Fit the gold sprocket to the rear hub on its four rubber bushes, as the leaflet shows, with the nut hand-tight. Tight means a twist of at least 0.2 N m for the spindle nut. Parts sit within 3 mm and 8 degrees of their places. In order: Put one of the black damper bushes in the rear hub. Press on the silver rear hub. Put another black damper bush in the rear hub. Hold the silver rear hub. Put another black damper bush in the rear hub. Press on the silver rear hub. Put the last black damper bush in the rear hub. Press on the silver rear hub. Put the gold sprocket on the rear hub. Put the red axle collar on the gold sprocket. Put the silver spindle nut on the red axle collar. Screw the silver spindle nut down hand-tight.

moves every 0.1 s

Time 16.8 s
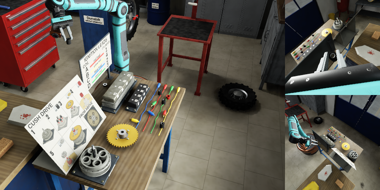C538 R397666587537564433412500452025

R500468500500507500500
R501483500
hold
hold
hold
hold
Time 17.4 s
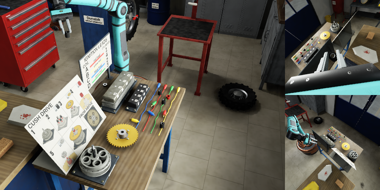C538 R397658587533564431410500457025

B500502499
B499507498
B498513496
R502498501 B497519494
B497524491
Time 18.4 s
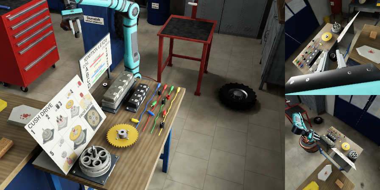C538 R412658586529564429407500463025

B493553481
B493557480
B492561479
B492564478
B491567476
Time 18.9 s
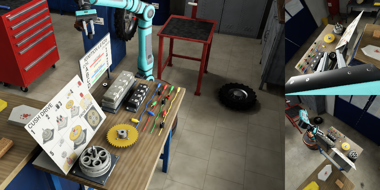C538 R431658583523564427405500470025

B491570475
B491572475
B491574475
B491576474
B490577473
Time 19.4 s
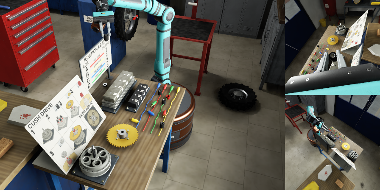C538 R454658578516564425402500479025

B490578472
B490579472
B491579473
B491578473
B491577473
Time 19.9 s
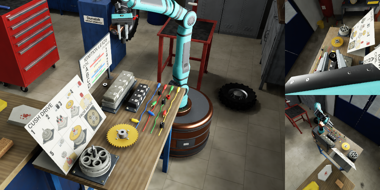C538 R477658570509564424401500489025

B490576473
B490575474
B491573474
B491571475
B491568476
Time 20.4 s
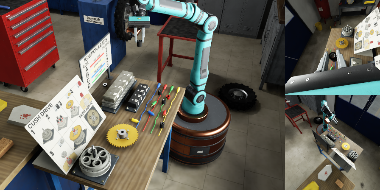C538 R498658561502564424400500498025

B492565478
B492562479
B493559480
B493554481
B494550482
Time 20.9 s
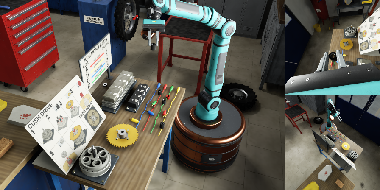C538 R515658551496564424400500505025

B494545484
B494541485
B495536487
B496531489
B496526491
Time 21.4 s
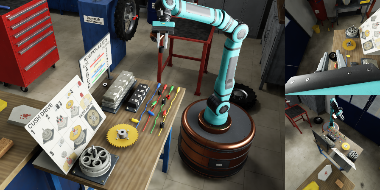C538 R524658545493564424400500510025

B497520493
B498515495
B499509497
B500505498
B503504498
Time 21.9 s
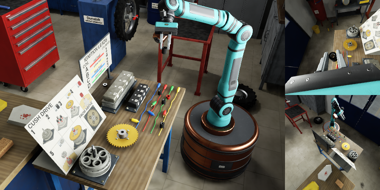C538 R527658543492564424401500511025

B509509496
B516515494
B524522491
B530528487
B536534484
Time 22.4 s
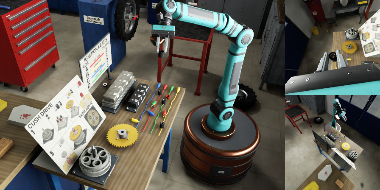C538 R522658533489564424401500514025

B541538483
B545542481
B549546480
B552548478
B554550478
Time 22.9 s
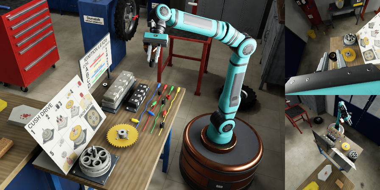C538 R510658510484564425402500521025

B554550478
B553550478
B552548478
B550546479
B547543480
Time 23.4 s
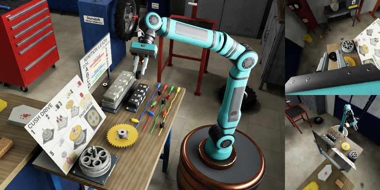C538 R494658486478564427404500529025

B542540482
B537535484
B531530487
B525524490
B518518492
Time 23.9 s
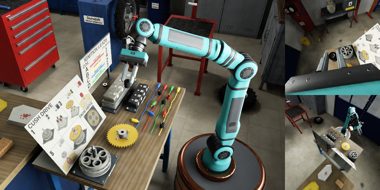C538 R484658471475564428406500533025

B512511495
hold
hold
hold
hold
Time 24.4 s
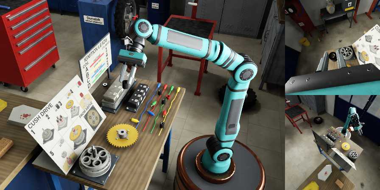C538 R483658470474564428406500534025

hold
R495507502
R489517505
R479532509
R472543511
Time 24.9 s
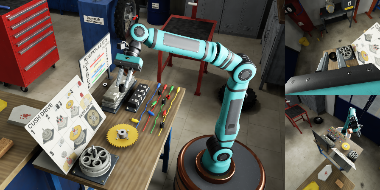C538 R478665472474564428406500534025

R467550513
R465554514
R465556514
R465557514
R467558514
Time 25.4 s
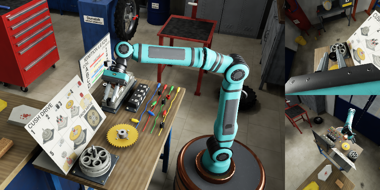C538 R462689477474564428406500534025

R469558513
R472556511500501500500
R477551509
R485541506
R492528503501501501500
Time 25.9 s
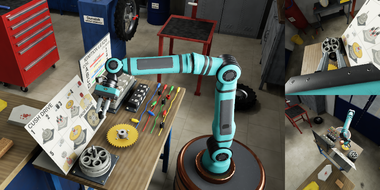C538 R451712481474564428406501534025

R498515501
R500506500
hold
hold
hold
R499504493
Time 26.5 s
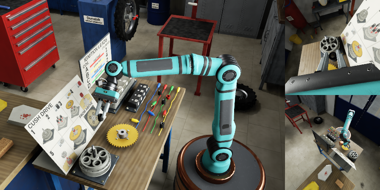C538 R450715482473564428406500535025

R496509485
R492518473
R488524465
R486530459499500500500
R485533456
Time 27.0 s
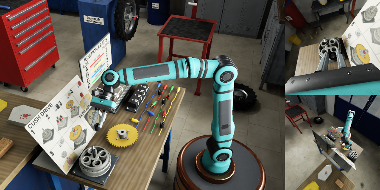C538 R446723470473564428406500535025

R486533459
R489531465
R493524475
R496518485
R499509493
